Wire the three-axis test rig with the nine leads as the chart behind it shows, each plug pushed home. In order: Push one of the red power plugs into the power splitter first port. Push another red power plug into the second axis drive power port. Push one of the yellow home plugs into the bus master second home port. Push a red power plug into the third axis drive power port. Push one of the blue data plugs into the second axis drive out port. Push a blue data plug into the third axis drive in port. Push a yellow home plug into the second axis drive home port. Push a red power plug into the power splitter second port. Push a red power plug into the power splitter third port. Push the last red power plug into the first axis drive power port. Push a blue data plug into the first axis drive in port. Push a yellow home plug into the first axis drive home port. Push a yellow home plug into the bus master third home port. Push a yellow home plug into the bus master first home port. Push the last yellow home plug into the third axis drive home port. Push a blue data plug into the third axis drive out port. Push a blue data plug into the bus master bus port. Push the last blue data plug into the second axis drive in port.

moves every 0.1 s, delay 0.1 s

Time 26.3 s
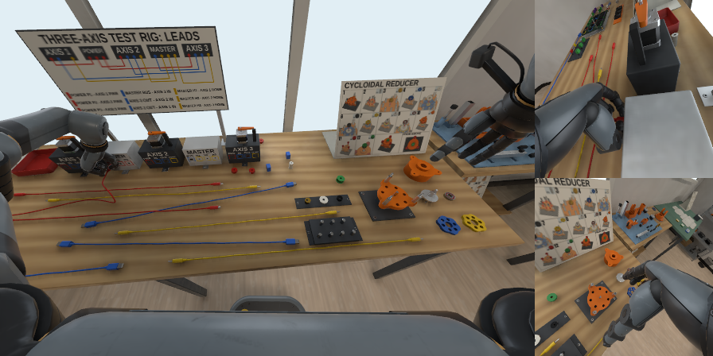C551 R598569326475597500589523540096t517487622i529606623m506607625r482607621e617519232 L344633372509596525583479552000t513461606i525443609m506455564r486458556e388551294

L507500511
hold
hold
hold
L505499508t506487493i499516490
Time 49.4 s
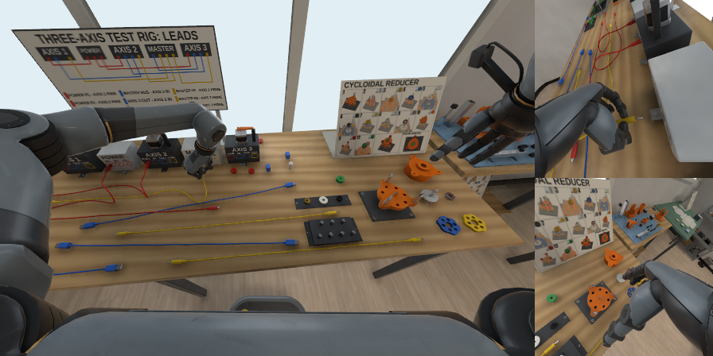C551 R598570326475597500589523540096t517487622i529606623m506607625r482607621e616519231 L436632368512597521588480543000t518465608i525445609m506455563r486457556e404548307

L499501512t502490495i499510494
L499501508t502489495
L499500506t502492496i499507495
L500500504t502495498i500505497
L500499503501500500500
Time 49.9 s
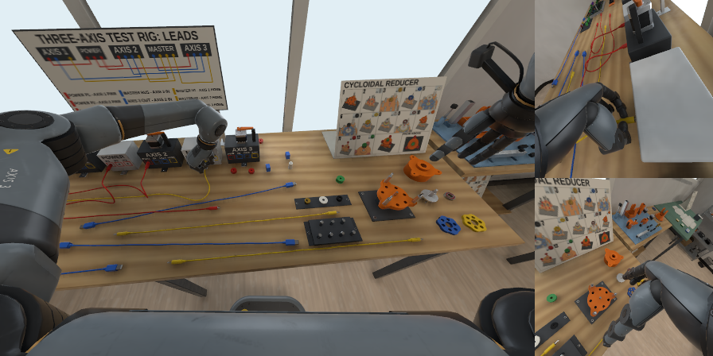C551 R598570326475597500589523540096t517487622i529606623m506607625r482607621e616519231 L436632374512597522588480543000t517465607i525445609m506455563r486457556e407549308

hold
L499500501
hold
hold
hold
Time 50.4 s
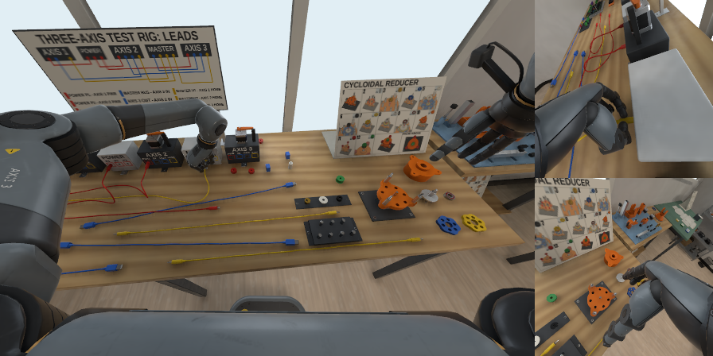C551 R598569326475597500589523540096t517487622i529606623m506607625r482607621e616519231 L436632374512597522588480543000t517465608i525445609m506455563r486457556e407549309

L500500502t502491496i499509495m500500501r500500501
L500500503t503487493i499513492
L500500504t504484492i499515490
L501500505t505483490i499516488
L501500506t506481489i499518487r500500499
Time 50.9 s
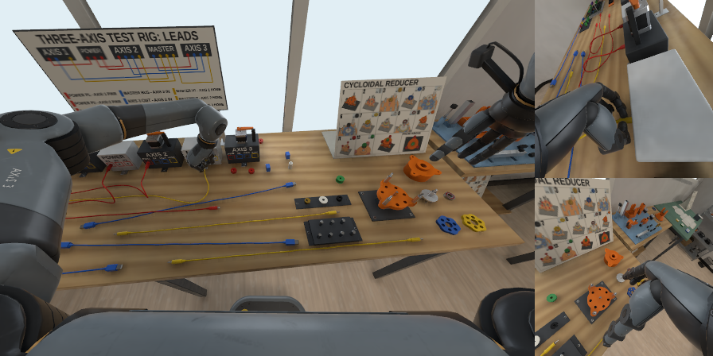C551 R598569326475597500589523540096t517487622i529606623m506607625r482607621e616519231 L436632375512597522588480543000t516464607i525445609m506455564r486457557e407550309

L501500508m500500499
L501501508
L501500510t506482490
L500500511
L501501513
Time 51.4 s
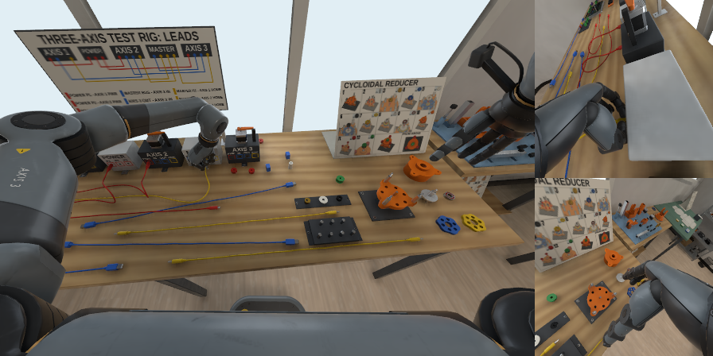C551 R598569327475597500589523540096t517487622i529606623m506607625r482607621e616519232 L436632378511597522588480543000t515463607i525445609m506455563r486457556e410551311

L501501512
L501500511t506484490
L501501511
hold
hold
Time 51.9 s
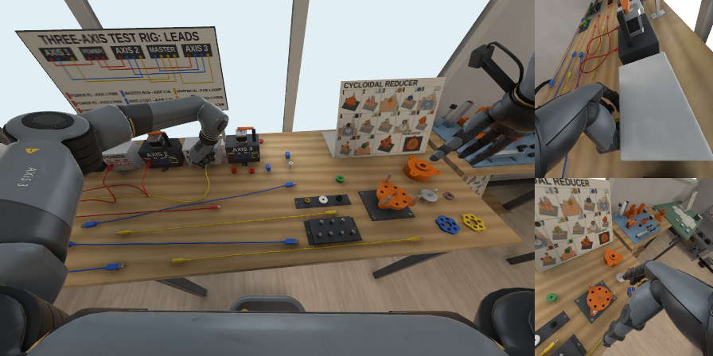C551 R598569327475597500589523540096t517487622i529606623m506607625r482607621e616519232 L436633380511597522588480544000t512461605i525445609m506455563r486457556e411551312

L502501509
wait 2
L501500506t504492496i499510494
L500500503t500501500i500501500
L500500502i500499500
L499500502t500502500i500499500
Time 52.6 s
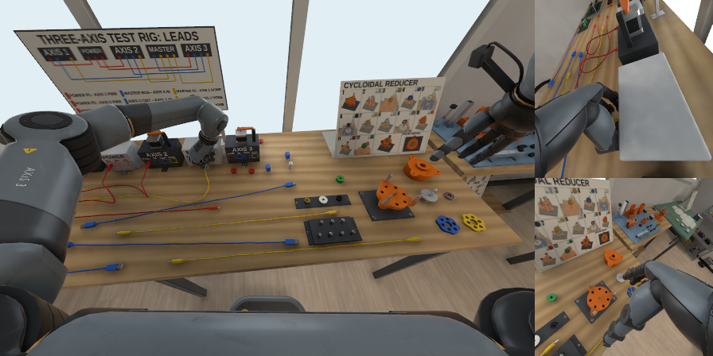C551 R598569326475597500589523540096t517487622i529606623m506607625r482607621e616519231 L436632380511597523588479543000t510462605i525444609m506455563r486457556e410551311

Lt500502500i500498500
L499500499t500503500i500498500
R499500500 Lt504506501i501494499m500501504r500501504
Lt506507502m500502507r500502506
Li500497500m500502508r500502508
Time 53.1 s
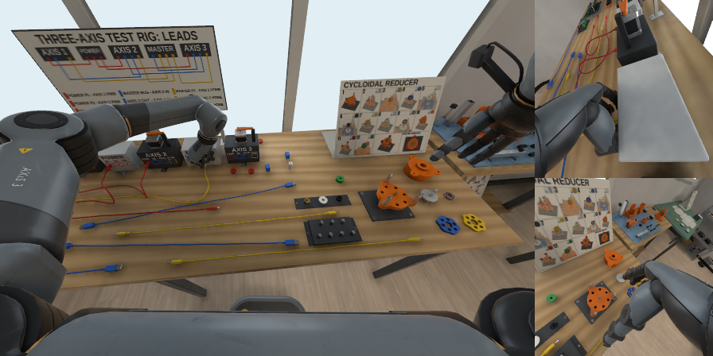C551 R598570326475597500589523540096t517487622i529606623m506607625r482607621e616519231 L435632379512597523588479543003t512467606i525440609m506456565r487458558e410550310

Lt505503501m500500507
R501500500 L500495500t505506501i501497500m500499505r500500504
L499486498r500500503
L498476490500502500500t504506501i500497500
L497470478500504500500t503504501m500500501
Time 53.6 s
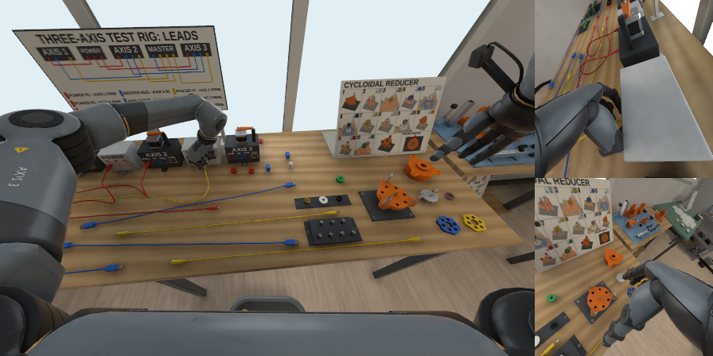C551 R598570326475597500589523540096t517487622i529606623m506607625r482607621e616519231 L435629378512597523588480542012t518474607i526435608m506456574r487460566e407547308

L499474463500509500500t500501500
L502483452501515501500t498498500e468478474
L503493452501521501500t498497499e472481474
L504499463501525501500t498497500
L504503473502527502500
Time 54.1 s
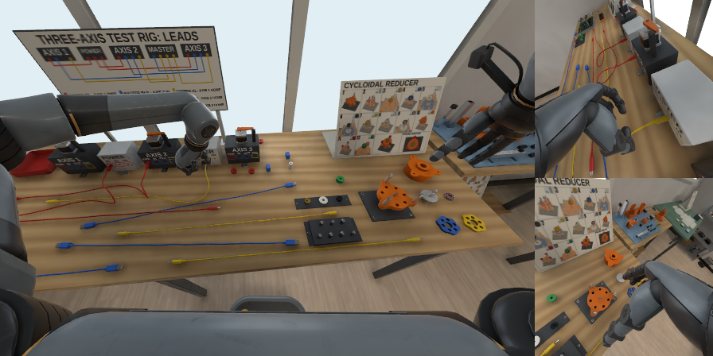C551 R598570326475597500589523540096t517487622i529606623m506607625r482607621e616519231 L436620358516596522597480516012t518474608i526435609m506456575r487460567e392537296

L504504479502527502500
L504505480502527502500
L504504481502527502500
L504504481503527502500
L504504481503527502500
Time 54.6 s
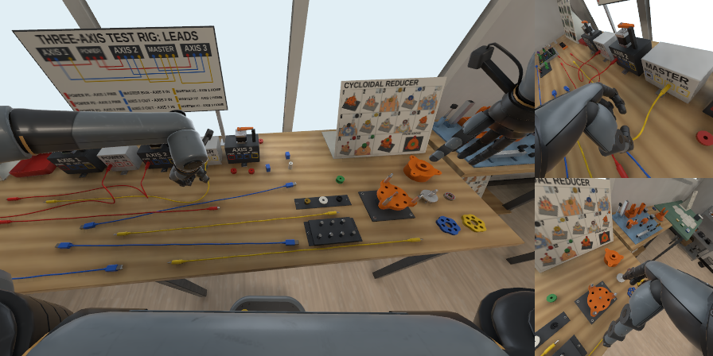C551 R598570326475597500589523540096t517487622i529606623m506607625r482607621e616519231 L438622346522596516593485466011t517473608i526435609m506456575r487460567e384534286

L504504481502527501500
L503504482502527501500
L503505482503527502500
L504504481503527502500
L504503483502524501500
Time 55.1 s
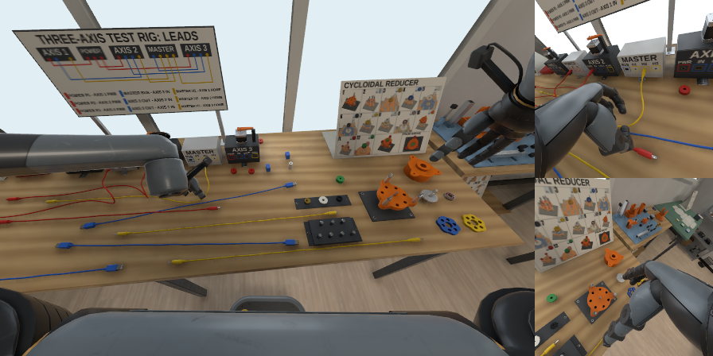C551 R598570326475597500589523540096t517487622i529606623m506607625r482607621e616519231 L441624336525596509565491424011t517473608i526435609m506456575r487460567e377533272

L503503486502520501500
L502503490502515501500
L502502494501509500500
L501501497500505500500
L500500499
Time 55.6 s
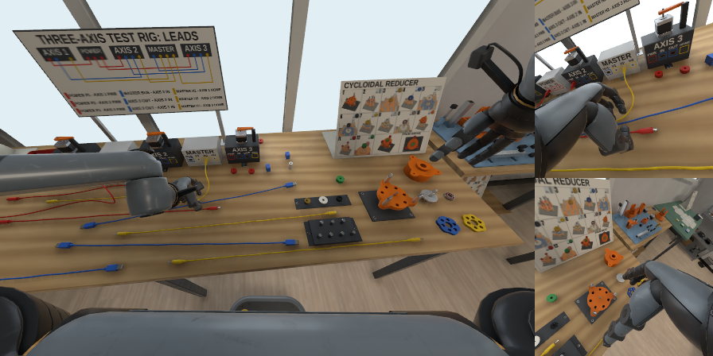C551 R598570326475597500589523540096t517487622i529606623m506607625r482607621e616519231 L442625330525597505540494409011t517473608i526435609m506456575r487460567e375532265

hold
hold
hold
hold
L504507500
L508515501e505504519
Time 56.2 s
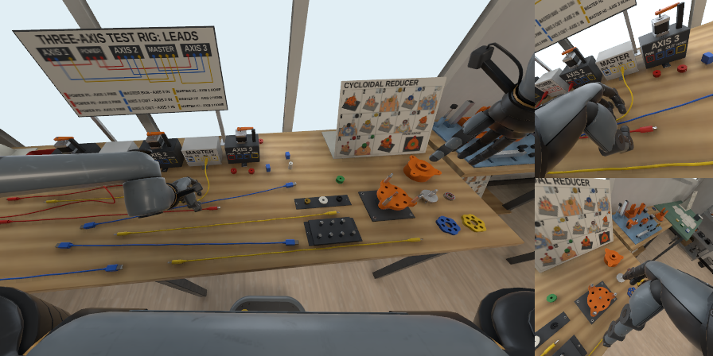C551 R598570326475597500589523540096t517487622i529606623m506607625r482607621e616519231 L443626330525597505539494408011t517473608i526435609m506456575r487460567e375533266

L510521502
L511524502
L510526501
L507525500
L503517500
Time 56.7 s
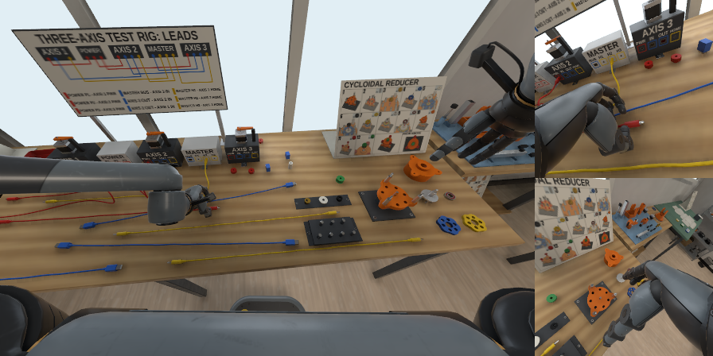C551 R598569326475597500589523540096t517487622i529606623m506607625r482607621e616519231 L448639330525597504539494408011t517473608i526435609m506456575r487460567e379539279

L501509500
hold
hold
hold
L499502500t500499500i500502501
Lt500497500i499504500
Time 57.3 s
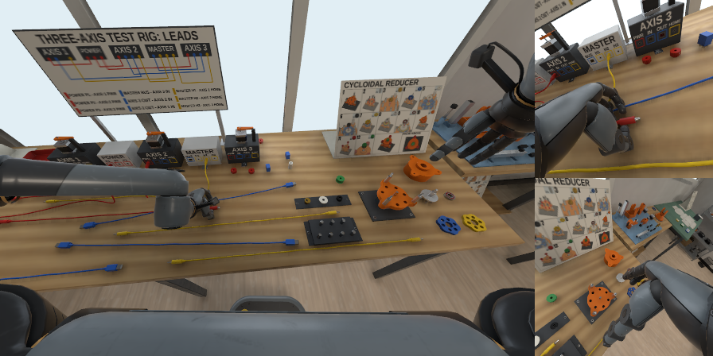C551 R598570326475597500589523540096t517487622i529606623m506607625r482607621e616519231 L448641331525597505539495408011t517473608i526435609m506456575r487460567e379540280

L498502499t500496500i499505500
Li499505500
Lt500497500i499505500
Li499505500
L500502498t500498500i499505500
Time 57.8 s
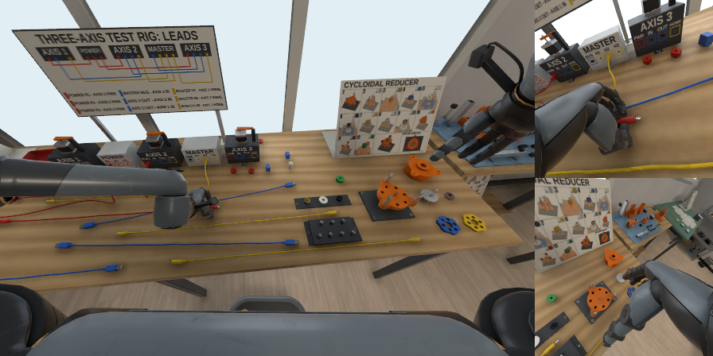C551 R598570326475597500589523540096t517487622i529606623m506607625r482607621e616519231 L447641331525597505539495408004t517468608i525440609m506456575r487460567e379540280

Lt500497500i500505500
Lt500497500i500506500
Lt500496500i499506499
L500501498t500499499i500503498
Lt501495498i500506497m500500498r500500498
